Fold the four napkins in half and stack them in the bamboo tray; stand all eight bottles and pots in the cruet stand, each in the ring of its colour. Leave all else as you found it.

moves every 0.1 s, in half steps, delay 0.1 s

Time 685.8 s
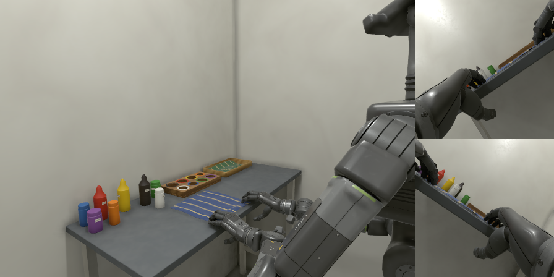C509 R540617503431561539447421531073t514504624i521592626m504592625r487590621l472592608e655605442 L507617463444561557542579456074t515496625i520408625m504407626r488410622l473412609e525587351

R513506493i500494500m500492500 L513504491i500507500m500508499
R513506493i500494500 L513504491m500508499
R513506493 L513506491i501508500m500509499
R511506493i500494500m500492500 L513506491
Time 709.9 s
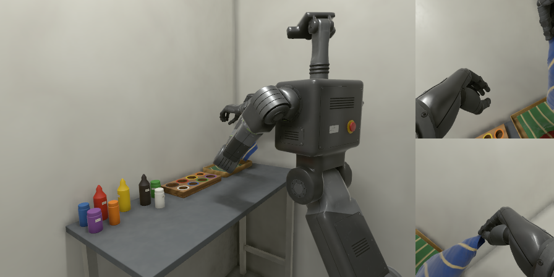C509 R556516634455581537424443533000t511547623i522547624m501551627r487547622l472549610e648542585 L525530585466575557559564451015t513469624i522439626m503439625r487438622l472436609e516563501

R494492473512494499500 L502526452516496499500t501502500i500497500r500497500l501497500
R494492473512494499500 L504526456516496499500t501504500i500496500m500496500r500496500l500496500
R494494473512492501500 L505526460518496500500t501502500m500498500l500498500
R494494473512492501500 L507526462518496500500t501503500i499497499m500497500r500496500l500496500e494526451
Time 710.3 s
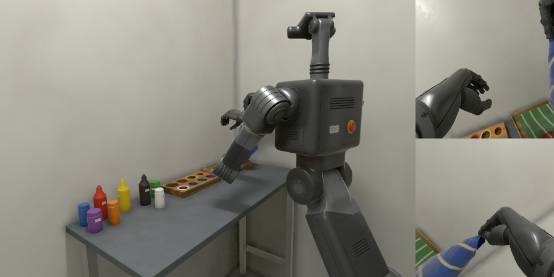C509 R555515630453578541423441525000t511547623i522546624m501551627r487547622l472549610e650543584 L526535577465568565560569460023t514472624i522434626m504435625r487434622l472432609e515570491

R494494471512492501500 L509524465518496500500r500498500l500498500
R494494471512494501500 L509524471518496500500t500503500i500497500m500496500r500496500l500496500
R492496471512492499500 L510524475518496498500
R492498473514492497500 L512522479516496495500t500504500i500496500m500496500r500496500l500496500
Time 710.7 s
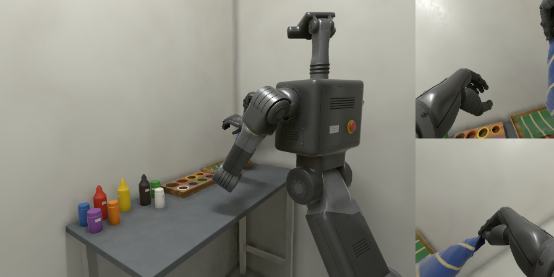C509 R554514625451575545422439516000t511547623i522545624m501552627r487547622l472549610e651545583 L527540571463559572561573471029t515475624i521431625m504431625r487430622l473428609e515575482

R492498473516490495500 L514522479517496493500r500498500l500498500
R494496471519490494500 L514520481517496489500t500504500i500496500m500497500r500497500l500497500
R494496471519490494500 L514520481515496489500
R492496471521490494500 L514520481515496487500t500503500i500497500m500497500r500497500l500496500
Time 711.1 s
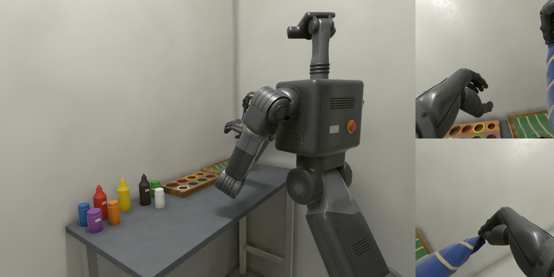C509 R553514620451571550419441504000t511547623i522545624m501552627r487547622l472549610e652545583 L530544568464553577566572480037t514479624i521427625m504427625r487427622l472425609e518578477

R492498471521490494500 L514520483515496487500
R492498471521492494500 L514520483515496487500t501504500i500497500m500496500r500497500l500496500
R491496469521492494500 L515520483515496489500l500498500e514510481
R490498471519490494500 L513520485515496489500t500504500i500496500m500496500r500496500l500497500
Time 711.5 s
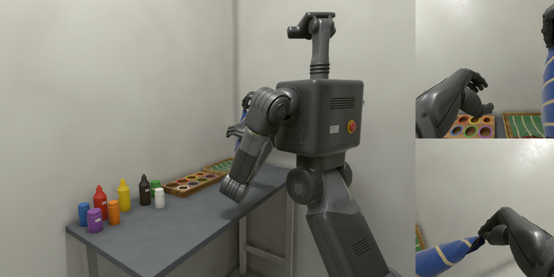C509 R552514616451566557417445492000t511548623i522545624m501552627r487547622l472549610e654545583 L533548566466548581572568490044t515483624i521424625m504423625r487424622l472421609e522581472

R491496469519490494500 L513520485515496489500m500498500
R492498471521490494500 L513518487515494487500t500503500i500496500m500497500r500496500l500497500
R491498469521490494500 L515518487515494487500i500498500
R490498471521490494500 L515520489515496487500t500504500i500497500m500497500r500497500l500496500
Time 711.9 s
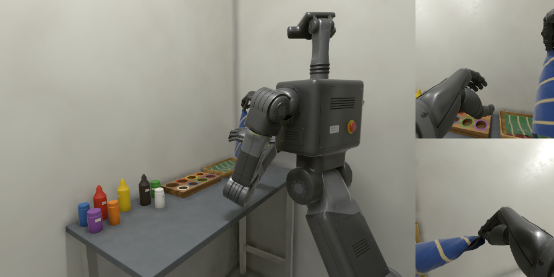C509 R550514610449560562416450479000t510548623i522545624m501552627r487547622l472549610e654544583 L536552564467542584578563499051t515486624i521420625m504420625r487419622l472418609e525583469

R490498471521490494500 L515518489515496489500t500502500l500498500
R490498471521490494500 L513518489515496489500t500504500i500496500m500496500r500497500l500497500
R490500471519490494500 L515516491515496489500t500502500i500498500m500498500
R488498471519490494500 L515518493515496487500t500504500i500497500m500496500r500496500l500496500
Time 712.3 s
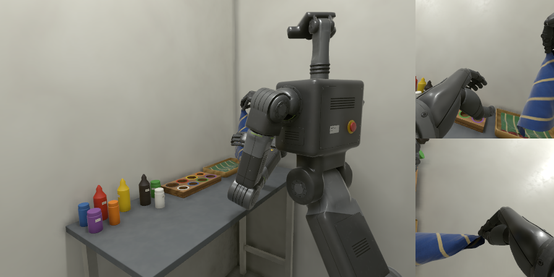C509 R548513605447553566416457467000t510548623i522545624m501552627r487547622l472549610e655543583 L539555562468536588582557507058t515489624i521416625m504416625r487416622l472414609e529584466

R488500471519490494500 L517516493515496487500t500502500m500498500r500498500l500498500
R488498471521490494500 L514518495515496487500t500504500i500496500m500496500r500496500l501497499
R489500469521490494500 L514516497515496489500t500502500i500498500m500499500r500498500l501499500
R489498469521490494500 L514516499515496489500t500504500i500496500m500496500r500496499l500497499
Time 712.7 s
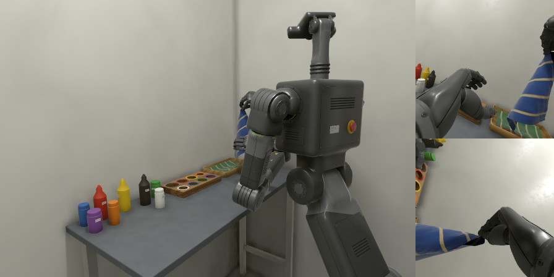C509 R546513600445546570416466457000t510548622i522545624m501553627r487547622l472549610e655543584 L542559562468529590586549515065t515493624i521413625m504413625r487412622l473410609e533585465

R489498469521490494500 L516516501515496489500t500502500i500498500m500498500r500498499l500499500
R488498471519490494500 L518516502515496487500t500504500i500496500m500496500r500496500l500497499e519500510
R488500471519490494500 L518514504515496487500t500502500i500499500m500498500r500499500l500499500
R488500473519492494500 L516512505515496489500t500504500i500497500m500497500r500497500l500497499
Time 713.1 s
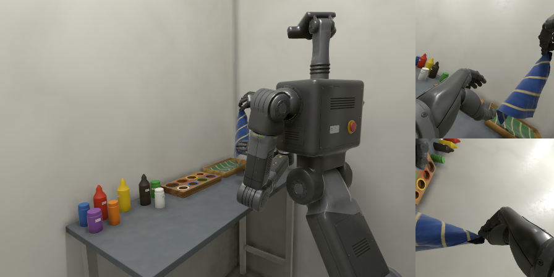C509 R544513595442539572418476448000t510549622i522545624m501553627r487547622l472549610e654541585 L546561563467522592589540522072t515496624i521410625m504410625r487409622l472408608e537586467

R490500475516492495500 L513510507513496491500t500502500l500498499
R492500481512494497500 L510508505509496493500t500503500i500497500m500498500r500497500l500498499
R495500486508496497500 L506506503506498495500
R497498492504498498500 L502502500m500499500
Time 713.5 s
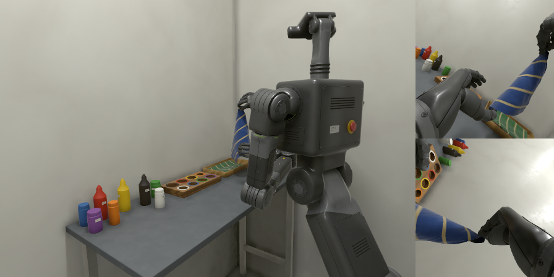C509 R543513591441534573420483443000t510549622i522545624m500553628r487547622l472549610e653541585 L548563564466517592590534527077t515499624i521407625m504407625r487406621l472406607e540586468

R497498494
hold
hold
hold
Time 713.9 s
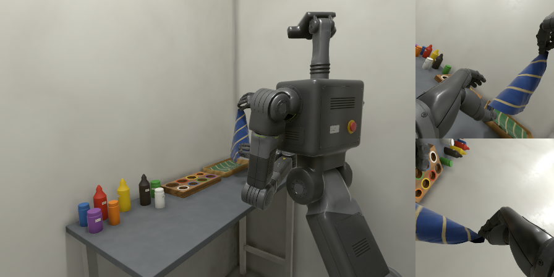C509 R543513591440534573420483442000t510549622i522545624m500553628r487547622l472549610e653541585 L548563564466517593590534527078t515500624i521407625m504407625r487406622l472406607e540586468

hold
hold
R496498498
hold
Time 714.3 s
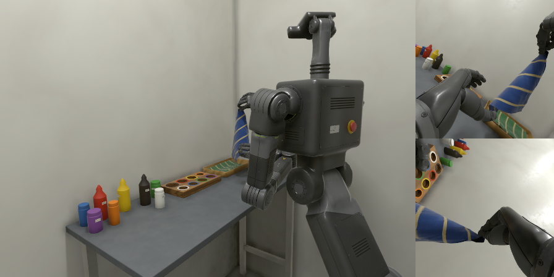C509 R543513591440534573420483442000t510549622i522545624m500553628r487547622l472549610e653541585 L549563564466517593590534527078t515500624i521407625m504407625r487406622l472406607e541586468

R496498496
hold
hold
hold
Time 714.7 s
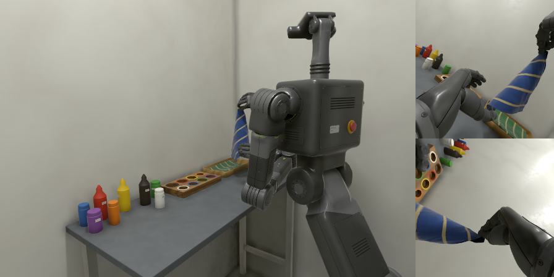C509 R543513591440534573420483442000t510549622i522545624m500553628r487547622l472549610e653541585 L548563564466517593590534527078t515500624i521407625m504407625r487406622l472406607e540586468

hold
hold
hold
hold
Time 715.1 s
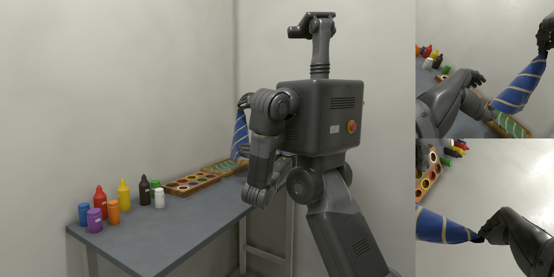C509 R543513591440534573420483442000t510549622i522545624m500553628r487547622l472549610e653541585 L548563564466517593590534527078t515500624i521407625m504407625r487406622l472406607e540586468

hold
hold
hold
hold
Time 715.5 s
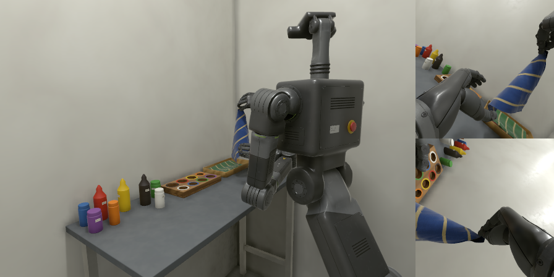C509 R543513591440534573420483442000t510549622i522545624m500553628r487547622l472549610e653541585 L548563564466517593590534527078t515500624i521407625m504407625r487406622l472406607e540586468

hold
hold
hold
hold
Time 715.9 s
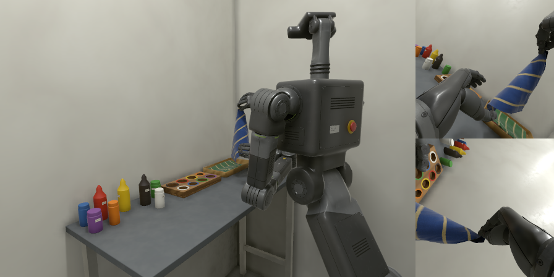C509 R543513591440534573420483442000t510549622i522545624m500553628r487547622l472549610e653541585 L548563564466517593590534527078t515500624i521407625m504407625r487406622l472406607e540586468

hold
hold
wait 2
R498500500502502500500
R498500502504506500500
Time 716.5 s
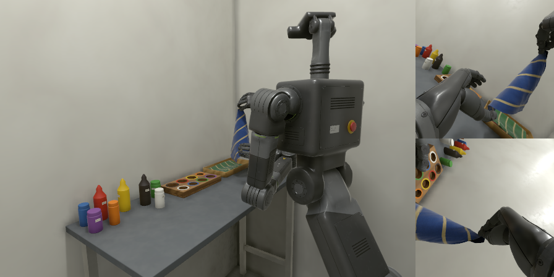C509 R543513591441534573420483442000t510549622i522545624m500553628r487547622l472549610e653541585 L548563564466517593590534527078t515500624i521407625m504407625r487406622l472406607e540586468

R498500504508512501500
R499500506510516501500
R499500506510516503500
R499500506510518503500
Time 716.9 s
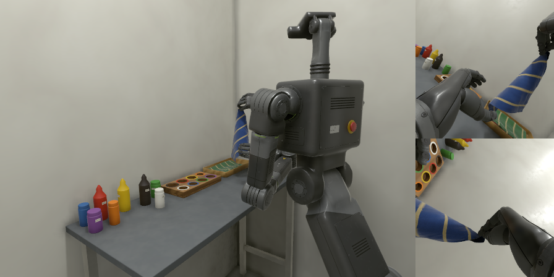C509 R543513593447529580415485449000t510549622i522545624m500553628r487547622l472549610e650543584 L548563564466517593590534527078t515500624i521407625m504407625r487406622l472406607e540586468

R499498506510518503500
R499500508510518501500 L498498498
R499500508510518501500
R497500508512516503500
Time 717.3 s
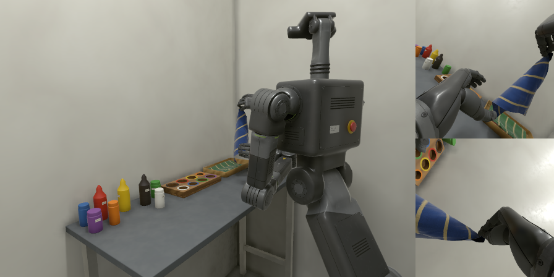C509 R544513595457523587410487458000t510549622i522545624m500553628r487547622l472549610e646546583 L548563564466517593590534527078t515500624i521407625m504407625r487406622l472406607e540586468

R499500506512518503500
R499500508510518503500
R499500506510518503500
R499500508510518503500
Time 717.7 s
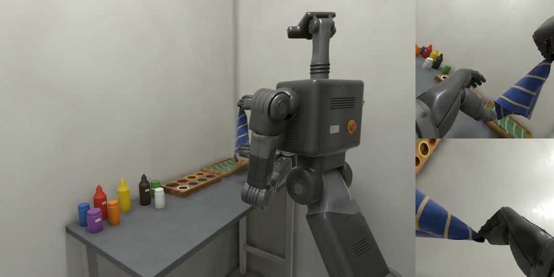C509 R544513597468515593406488469000t510549622i522545624m500553628r487547622l472549610e643550581 L548563564466517593590534527078t515500624i521407625m504407625r487406622l472406607e540586468

R499500508512516503500
R499500508512518501500
R497500508510518503500
R497500508510518503500
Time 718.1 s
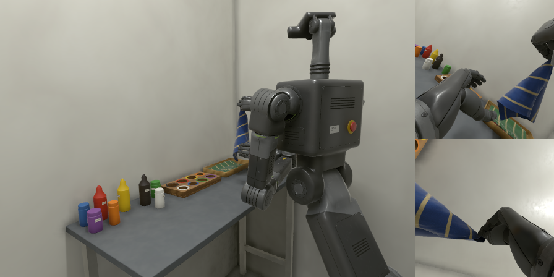C509 R545513599479508597403488480000t510549622i522545624m500553628r487547622l472549610e639553579 L548563564466517593590534527078t515500624i521407625m504407625r487406622l472406607e540586468

R497500508510516503500
R499500508510516501500
R501500510510518503500
R499500510512518503500
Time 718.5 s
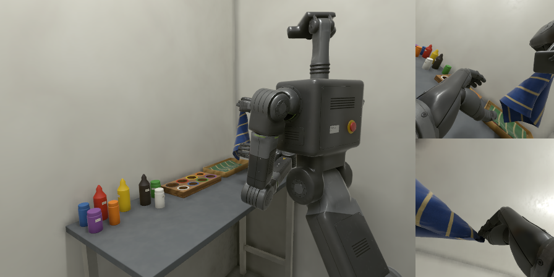C509 R545513601488502599401487489000t510549622i522545624m500553628r487547622l472549610e635555577 L548563564466517593590534527078t515500624i521407625m504407625r487406622l472406607e540586468

R499500508512518503500
R499500508510516501500
R499500508510516501500
R499498510510518503500
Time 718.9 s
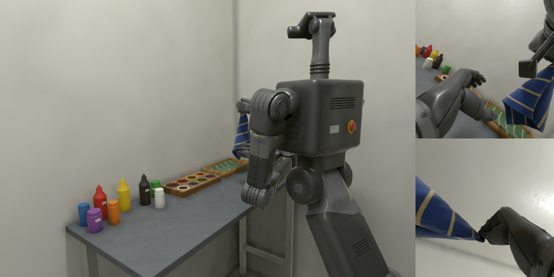C509 R546513603500495600401486499000t510549622i522545624m500553628r487547622l472549610e632557575 L548563564466517593590534527078t515500624i521407625m504407625r487406622l472406607e540586468

R499500510510518503500
R499500510510518503500
R499500508510516503500
R499500506510514503500
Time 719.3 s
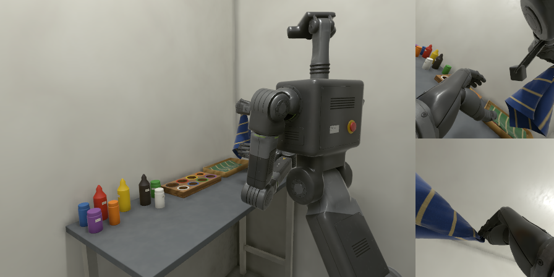C509 R546513605511489599402484510000t510549622i522545624m500553628r487547622l472549610e629558573 L548563564466517593590534527078t515500624i521407625m504407625r487406622l472406607e540586468

R500500504508510501500
R500500502504506500500
R500498502502504500500
hold
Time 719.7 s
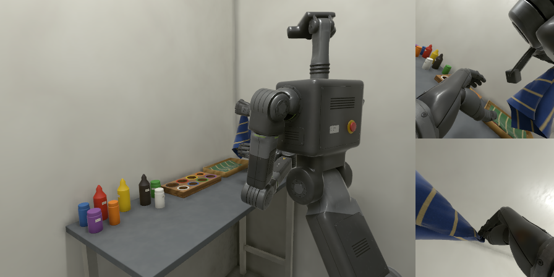C509 R546514606517486598403483514000t510549622i522545624m500553628r487547622l472549610e627559573 L548563564466517593590534527078t515500624i521407625m504407625r487406622l472406607e540586468

hold
hold
R496496496500502500500 L500498498502498500500
R491494491498506502500 L500496500504496502500t500498500i500501500r500501500
R485492487498512502500 L500494500504494504500t500499500m500501500l500501500
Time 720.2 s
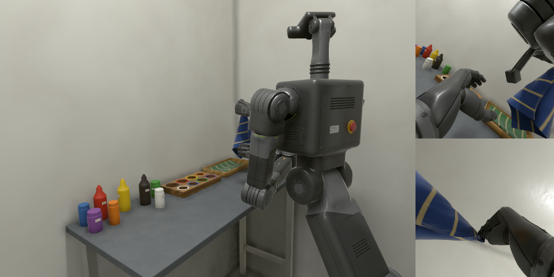C509 R546513606518486597403483515000t510549622i522545624m500553628r487547622l472549610e625559572 L548563564466517592590534528078t515500624i521407625m504407625r487406622l472406607e541586468

R481490484496514502500 L498494502505492506500t500499500m501500500r500502500
R477490484496516502500 L498494502507490509500t500499500i500501500m500501500
R477490482496516504500 L500494502507490509500m500500499l500500501
R479490482496516504500 L500492502507490509500t500494501i500503501m500501500e502496520
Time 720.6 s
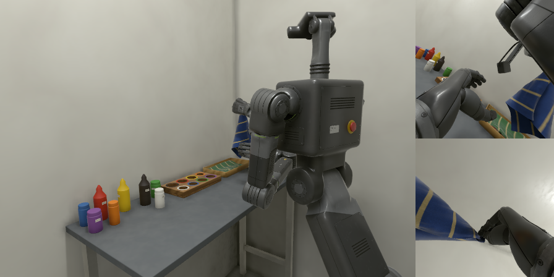C509 R543512603527489596405482525000t510549622i522545624m500553628r487547622l472549610e615558569 L548562564460511591587537534076t515498624i521408625m504408625r487408621l472407607e542585471

R481488482496516502500 L500492502507490509500t500498500i500502500m500502500r500501500l500501501e496494526
R479490484496516502500 L500492502507490509500t500495500i500502500m500501500e491492529
R479490484496516502500 L500492502505490508500t500501499i500499499m500502500r500502500l500502501e491490529
R479490482496516502500e453478488 L498492504505490506500t500501500i499500500e494490528
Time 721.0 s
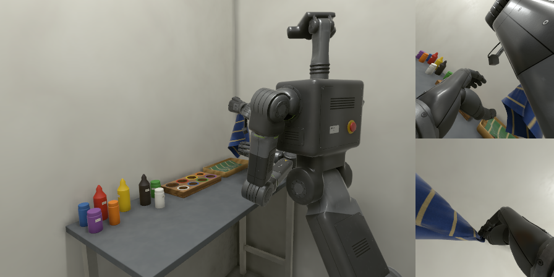C509 R539511600537492592408481535000t510549622i522545624m500553628r487547622l472549610e605556565 L548561565453505588582540541069t515494624i521410626m504409625r487409621l472407608e541584476

R479490482496516502500e455472492 L500494504507490507500i500501500m500502500e494490528
R479490482496516504500e456468494 L500494502507490509500
R481490484496516504500e458468494 L500492502507490509500t500499500i500502500r500501500l500501500e494490528
R481488484496516504500e458466494 L500492502505490508500t500495500m500501500e491490529
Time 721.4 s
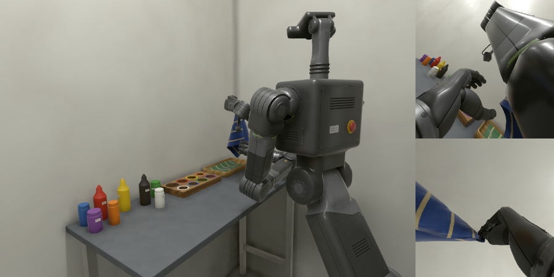C509 R536509597547496588413481545000t510549622i522545624m500554628r487547622l472549610e596550564 L547560565447498585577542548070t515496624i521411625m504411625r487410621l472409608e540582481

R481490484496516502500e459466492 L500492504505492508500t500498500r500502500l500501500e491488529
R481488484496516502500e461464491 L500494502505490508500t500496500i500502500m500502500e494488528
R481488482496516502500e461464489 L500492502507490507500t501500500i501500500m500500501
R483490483494516503500e463464487 L500494502507490507500t500501500i500501500m500501500r500501500
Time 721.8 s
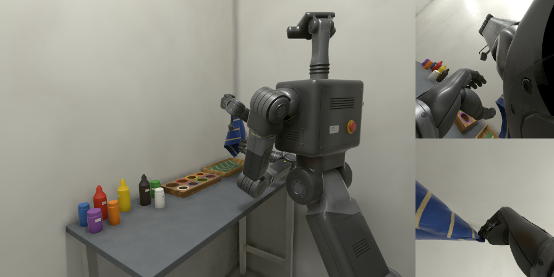C509 R532507594556499583419481555000t510549622i522545624m500554628r487547622l472549610e589543562 L547558566442492581571544555065t515492624i521413625m504412625r487412621l472410609e539580487

R483490483494516503500e463464485 L500492502507490509500t500501500r500501500l500501501
R481488484496516504500e465462485 L502492502507490509500i500501500m500502500
R481490484496516502500e463462483 L502492502505490508500m499500500r500501500
R483490485496514502500e469464485 L500492502505492506500t500495500i500502500m500501500l500501500e514498505
